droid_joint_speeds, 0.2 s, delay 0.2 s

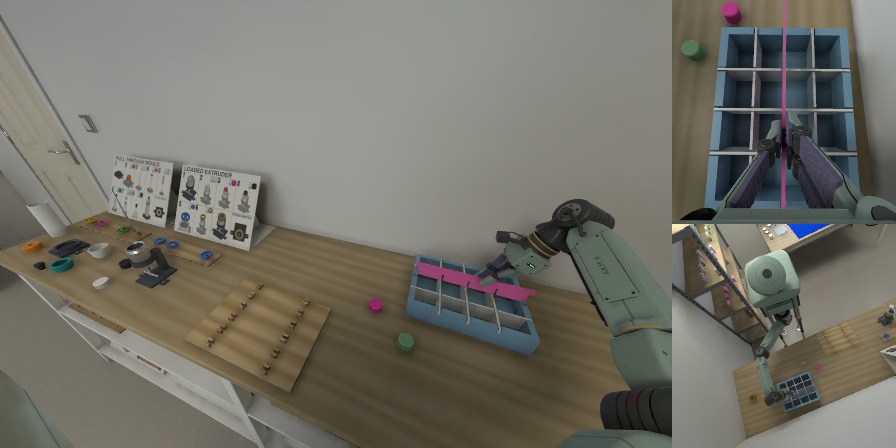R joints 50 90 -73 62 -72 101 -79, 824 -117 909, -4 44 -90, 100 9 0, 3. Torso joints 618. Base. Camera 235 42 1369, 75 40 -53, 47 -88 0

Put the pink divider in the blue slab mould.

[-0.03, -0.03, -0.04, -0.04, -0.03, -0.01, -0.02, 1.00, 0.000, 0.000, 0.000, 0.00]
